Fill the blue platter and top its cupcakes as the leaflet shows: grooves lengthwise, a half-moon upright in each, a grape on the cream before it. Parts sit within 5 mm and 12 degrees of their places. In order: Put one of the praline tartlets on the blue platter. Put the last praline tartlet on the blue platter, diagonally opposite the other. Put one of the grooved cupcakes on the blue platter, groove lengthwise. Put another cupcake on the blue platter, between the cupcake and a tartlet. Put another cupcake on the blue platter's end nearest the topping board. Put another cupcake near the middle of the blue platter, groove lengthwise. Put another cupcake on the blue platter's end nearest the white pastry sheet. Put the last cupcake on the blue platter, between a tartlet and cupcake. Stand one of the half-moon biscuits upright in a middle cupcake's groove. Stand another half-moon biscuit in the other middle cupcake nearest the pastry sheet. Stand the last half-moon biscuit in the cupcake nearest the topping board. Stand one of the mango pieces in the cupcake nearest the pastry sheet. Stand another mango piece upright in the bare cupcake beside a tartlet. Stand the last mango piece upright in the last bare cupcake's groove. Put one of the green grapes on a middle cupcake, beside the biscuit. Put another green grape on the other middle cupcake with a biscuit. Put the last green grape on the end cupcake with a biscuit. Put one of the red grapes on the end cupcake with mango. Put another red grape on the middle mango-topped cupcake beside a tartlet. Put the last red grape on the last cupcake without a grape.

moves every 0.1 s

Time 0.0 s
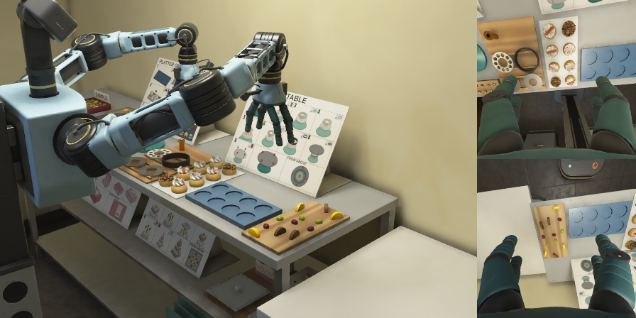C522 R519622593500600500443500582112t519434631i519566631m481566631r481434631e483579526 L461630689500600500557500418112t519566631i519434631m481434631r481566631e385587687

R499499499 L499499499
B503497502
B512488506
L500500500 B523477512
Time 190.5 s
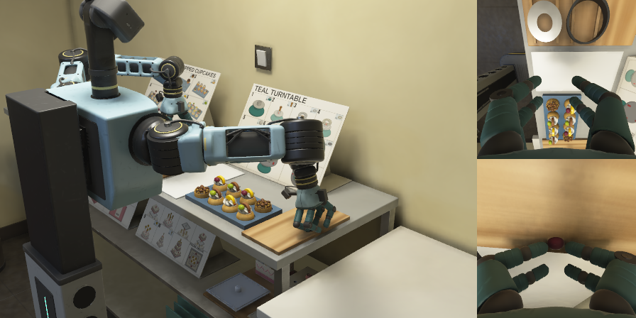C522 R552693589522596481566500575020t519482609i519518609m481519609r481481609e532606531 L449654680500600500576500565043t519530631i519470631m481470631r481529631e373598688

R499497498t500498502
hold
R499500499i500501501
R499503499i500500499
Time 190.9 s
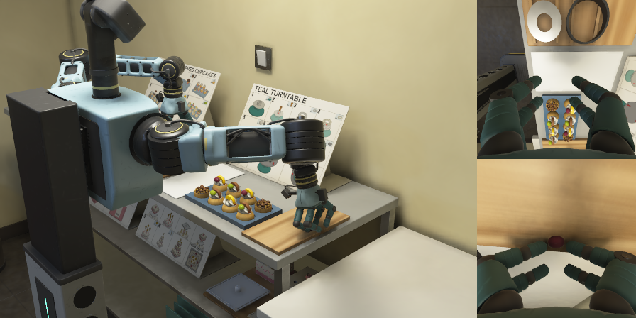C522 R552692589522596481566500575022t519481610i519519610m481519609r481481609e532605531 L449654681500600500576500565043t519530631i519470631m481470631r481529631e373598688

R500505499
Rt500500499
hold
hold
Rt500500501
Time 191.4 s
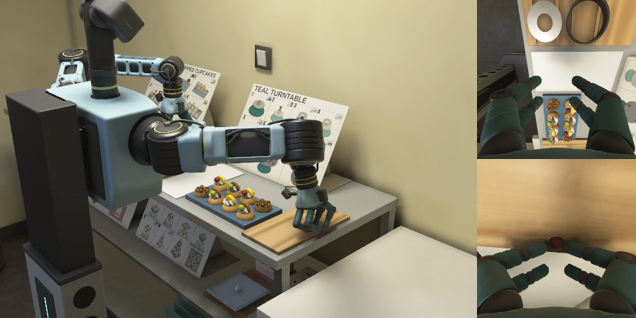C522 R552693588522596481566500575021t519481608i519518608m481519609r481481609e532606531 L449654680500600500576500565043t519530631i519470631m481470631r481529631e373598688

Ri500500501
Rt500504501i500496501m500495500r500505500
hold
Rt500504501i500496501m500495500r500505500
Rt500504501i500496501m500495500r500505500
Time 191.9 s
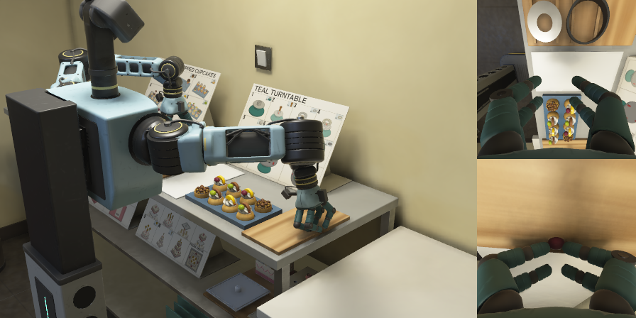C522 R552693589522596481566500575014t519485608i519515608m481514609r481486609e532606531 L449654681500600500576500565043t519530631i519470631m481470631r481529631e373598688

Rt500499501i500501501m500495500r500505500
Rm500495500r500505500
Rm500495500r500505500
Rm500495500r500505500
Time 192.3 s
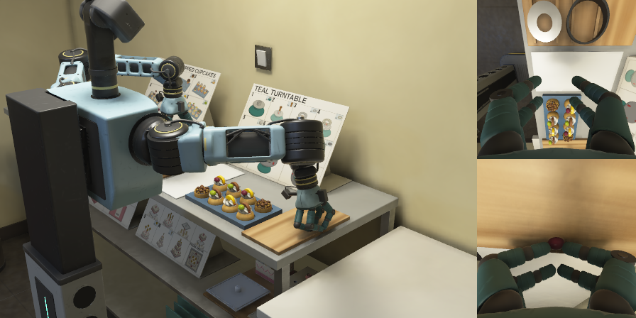C522 R552693589522596481566500575013t519485608i519515608m481508609r481492609e532606531 L449654681500600500576500565043t519530631i519470631m481470631r481529631e373598688

Rt500499501i500501501m500499500r500501500
Rt500502499i500497499m500497497r500503497
hold
Rt500502500i500496499
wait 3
R499501499
R499500499
hold
R500499499
hold
R500498499
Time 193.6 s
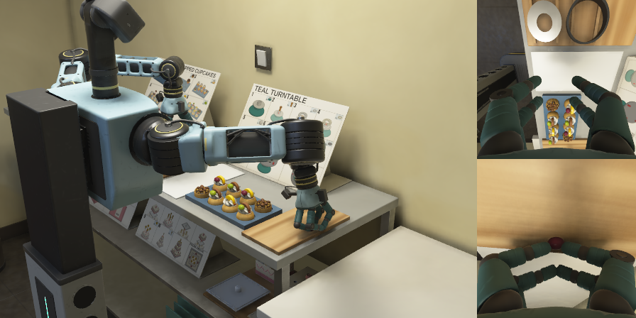C522 R552693589522596481566500575011t519486608i519514608m481506608r481494608e532606531 L449654681500600500576500565043t519530631i519470631m481470631r481529631e373598688

hold
R499498499t500502499r500503499
R499497499
R499496499
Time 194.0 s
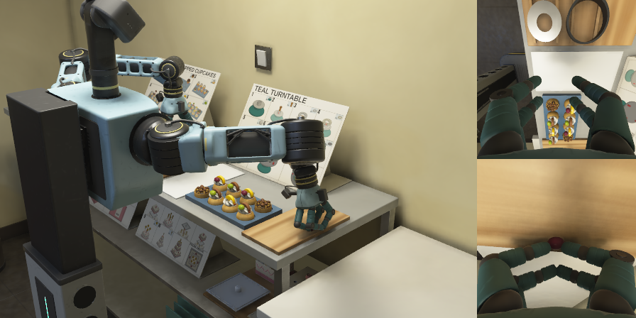C522 R552692589522596480566500575011t519486608i519513608m481506608r481494608e532606531 L449654681500600500576500565043t519530631i519470631m481470631r481529631e373598688

R499495499t500503499m500497499
R499494499
hold
Rt500503498i500495497m500496497r500504497
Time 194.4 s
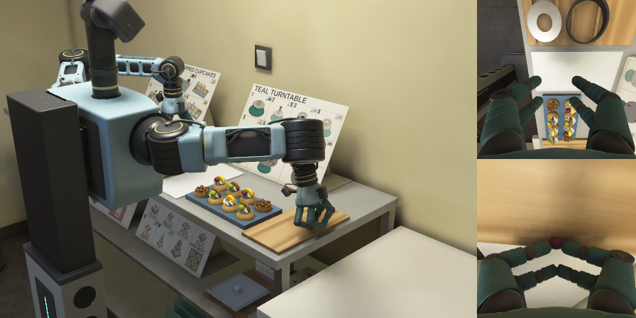C522 R552691588522596481566500575011t519486609i519514608m481506608r481494608e532605530 L449654681500600500576500565043t519530631i519470631m481470631r481529631e373598688

hold
Rt500504497i500493496m500495496r500505496
hold
Rt500505497i500492495m500494496r500506496
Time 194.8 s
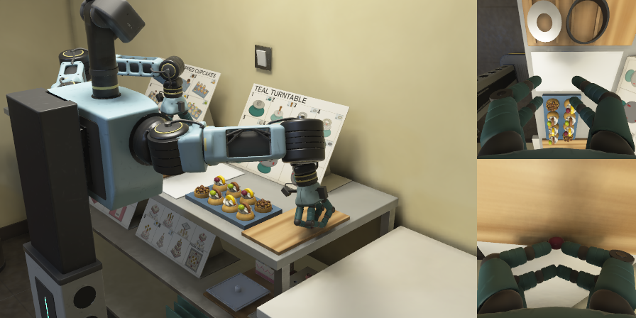C522 R552690588522596480566500575010t519487608i519513608m481506608r481494608e532605530 L449654681500600500576500565043t519530631i519470631m481470631r481529631e373598688

R499498499m500493496r500507496
R499495499i500491495m500493495r500507495
R499490500t500503498i500494497m500496497r500504497
R497483501500499500500
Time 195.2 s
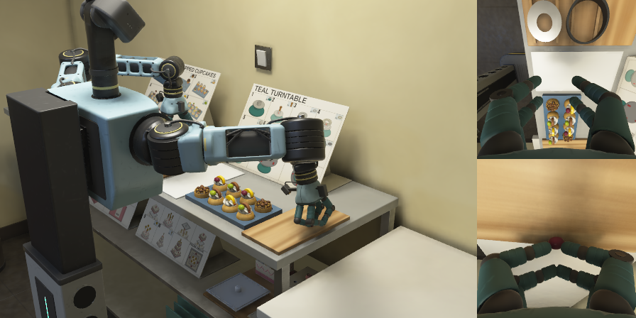C522 R552689589522596481566500575010t519486608i519513609m481506608r481494608e532605530 L449654681500600500576500565043t519530631i519470631m481470631r481529631e373598688

R493477504500495500500
R486474507500491500500
R479475511500486500500e499488502
R473481515500482500500t500505497i500493495m500494496r500506496e499489506
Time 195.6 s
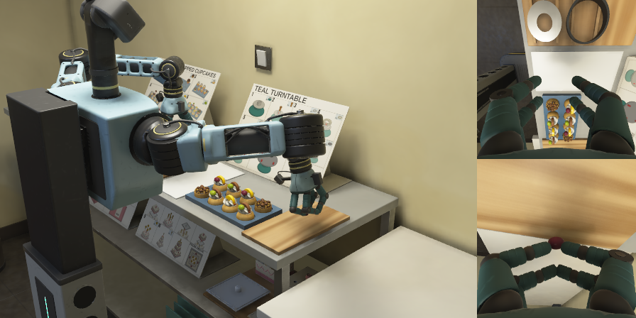C522 R547681591524596483557500582010t519486608i519513609m481506608r481494608e532601529 L449654680500600500576500565043t519530631i519470631m481470631r481529631e373598688

R469487519500478500500i500492494m500493495r500507495e499490510
R467494520500477500500t500506497i500491494
R466497521500476501500t500504498i500494496m500496497r500504497
R466499520500476501500
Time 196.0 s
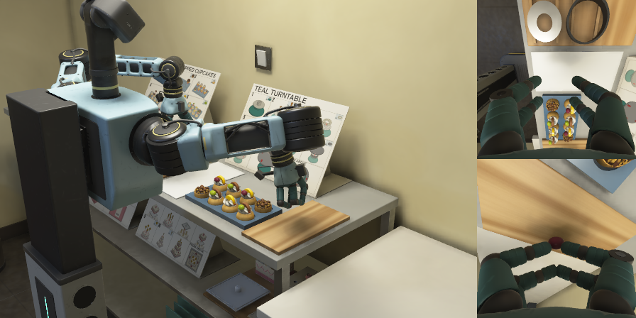C522 R537678599528596490534500594010t519487609i519513609m481506608r481494608e531599532 L449654681500600500576500565043t519530631i519470631m481470631r481529631e373598688

R465500520500476501500
R466500520500477500500
R466500520500477500500e498497520
R466500520500476500500e497495521
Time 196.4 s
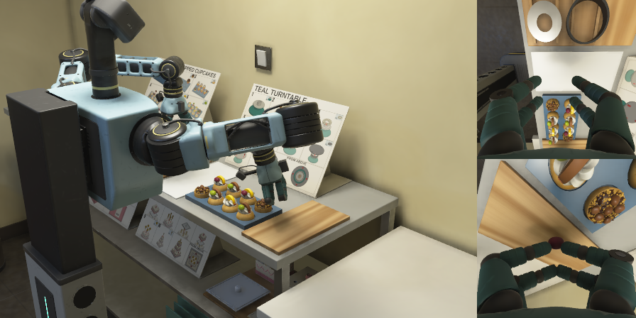C522 R527678605529595497511500599010t519486609i519513609m481506608r481494608e531598538 L449654681500600500576500565043t519530631i519470631m481470631r481529631e373598688

R466499520500476500500
R466499520500476501500
R466499520501476501500
R466500520501476501500
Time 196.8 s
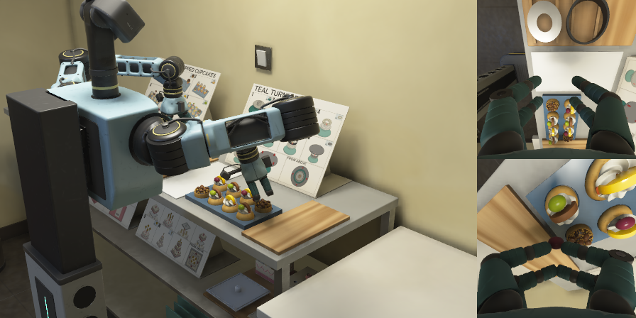C522 R515678613529596506480500598010t519486609i519513609m481506608r481494608e530597545 L449654681500600500576500565043t519530631i519470631m481470631r481529631e373598688

R466500520501476500500
R467500520500477500500
R466500520500477500500
R467500519500477501500e493499521
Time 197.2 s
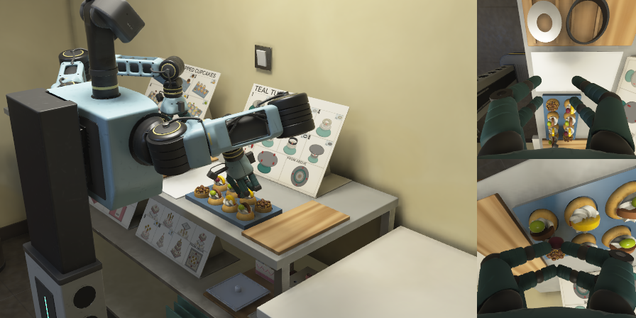C522 R504679620527596513454501589010t519486609i519513609m481506608r481494608e528598552 L449654681500600500576500565043t519530631i519470631m481470631r481529631e373598688

R469499518501478501500e493499519
R474499515501481501500e493499517
R480500511500485500500
R488503506500491500500
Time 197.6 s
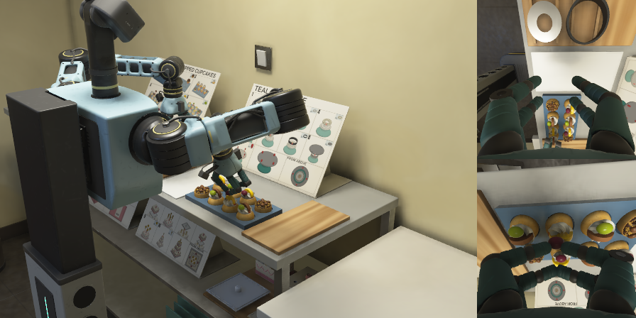C522 R495679626523596518437501578010t519486609i519513609m481506608r481494608e526597558 L449654681500600500576500565043t519530631i519470631m481470631r481529631e373598688

R493503503500495500500
hold
hold
R500500499
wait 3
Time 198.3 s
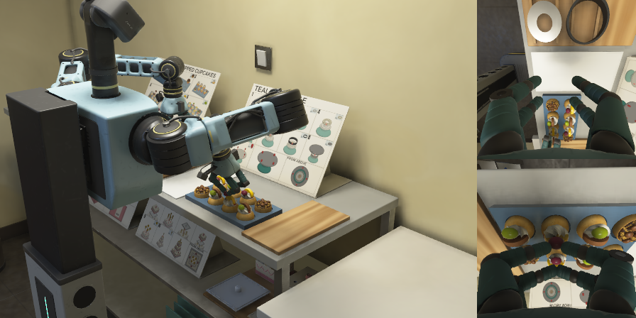C522 R494680626522596519435500576010t519486609i519513609m481506608r481494608e525598560 L449654681500600500576500565043t519530631i519470631m481470631r481529631e373598688

hold
R500500498
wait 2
R500506497
R499512496
R499514497
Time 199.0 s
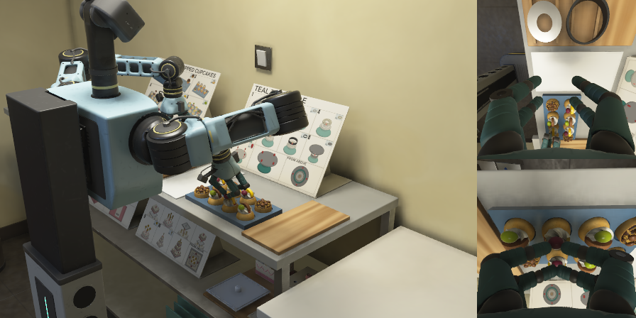C522 R494682626522596519435501576010t519486609i519513609m481506608r481494608e525599560 L449654681500600500576500565043t519530631i519470631m481470631r481529631e373598688

R499512498501499500500
R500508498
R500504498
R500501498500500500500
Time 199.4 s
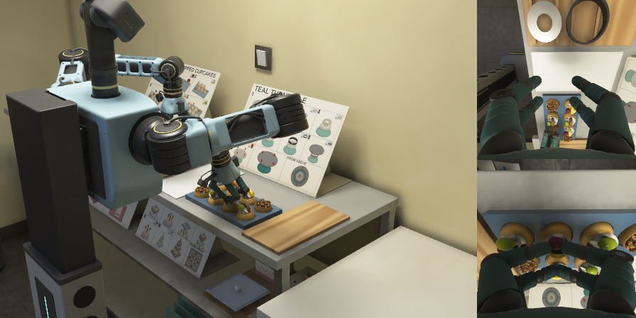C522 R494684626522596519434500575010t519487608i519513609m481506608r481494608e525600560 L449654681500600500576500565043t519530631i519470631m481470631r481529631e373598688

Ri500493495m500494496r500506496
Rt500505497
hold
Rt500502499i500496498m500497498r500503498
Rt500499500i500500501m500501500r500499500
Rt500498500i500502500m500502500r500498500
Rt500496500i500505500m500504500r500496500
Rt500490500i500511500m500514500r500485500
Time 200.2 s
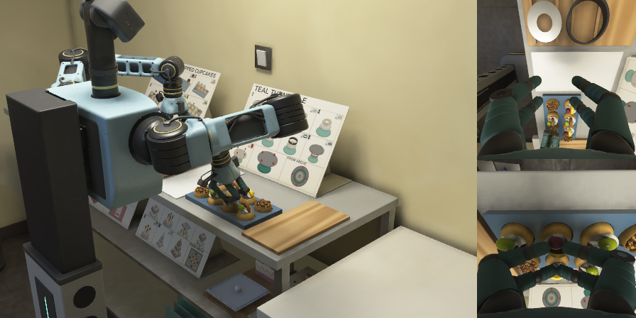C522 R494684626522596519434500575015t519484609i519515609m481508608r481492609e525600560 L449654681500600500576500565043t519530631i519470631m481470631r481529631e373598688

Rt500489500i500511500m500515500r500485500
Rt500495500i500505500
Rm500506500
Rt500502500r500498500
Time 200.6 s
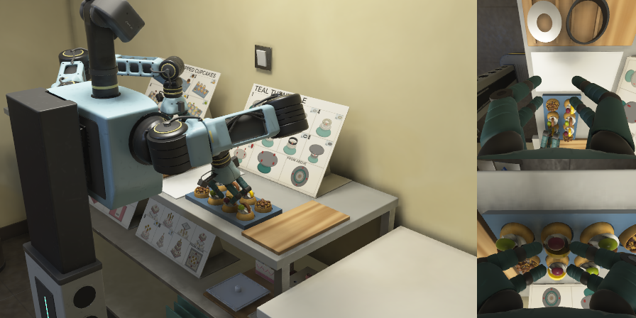C522 R494685626522596519434500575032t519476609i519524609m481522608r481478609e525601560 L449654681500600500576500565043t519530631i519470631m481470631r481529631e373598688

Rt500501500
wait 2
R500496499
R500488499
R502473498500500501500
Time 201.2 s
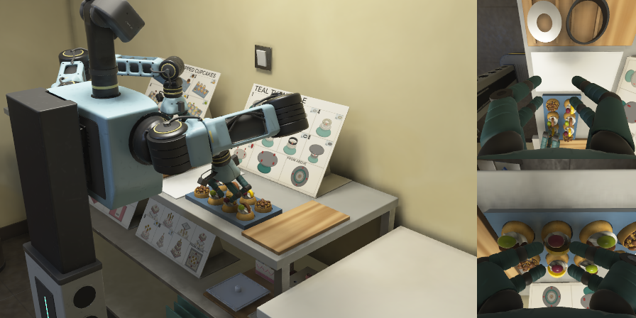C522 R494683626522596519434500575030t519477609i519523609m481523609r481477609e525600560 L449654681500600500576500565043t519530631i519470631m481470631r481529631e373598688

R505457497499500501500
R519443495497500504500
R537435491493500508500
R556434487489500512500e507480459
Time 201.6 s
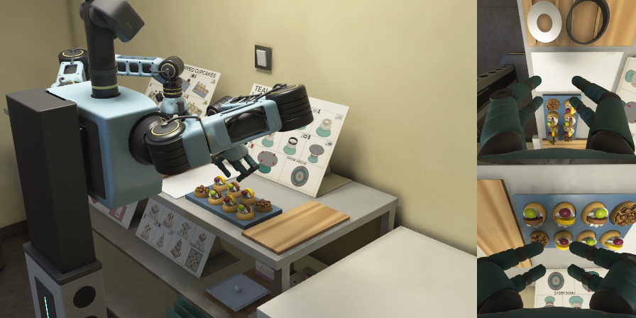C522 R502665624517597515434500575030t519477609i519523609m481523609r481477609e527593552 L449654681500600500576500565043t519530631i519470631m481470631r481529631e373598688

R569439484487500514500e505485463
R566452484488500514500
R553469487490500512500
R535484491493500508500
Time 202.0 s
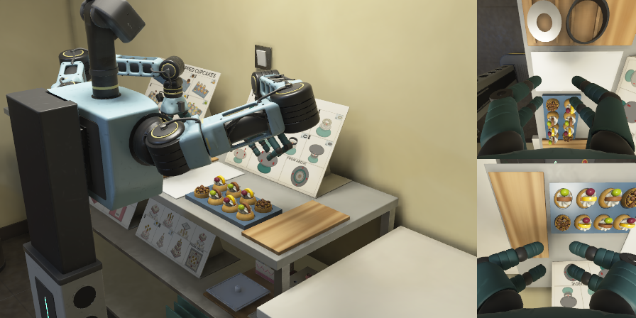C522 R521650619502600503434499575030t519477609i519523609m481523609r481477609e529590542 L449654681500600500576500565043t519530631i519470631m481470631r481529631e373598688

hold
R507498497
R502499498
hold
